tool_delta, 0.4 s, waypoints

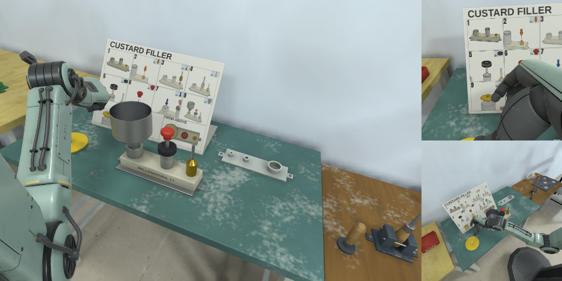R -358 389 662, -50 79 36, 55 -3 83, 43, tips 19 15 149, 19 101 150, 8 52 90, -14 48 80. Camera 545, 7 58 81, 99 -11 0

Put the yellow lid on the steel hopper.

R469463545494496511481t500511500i500486500m500500501r500500500
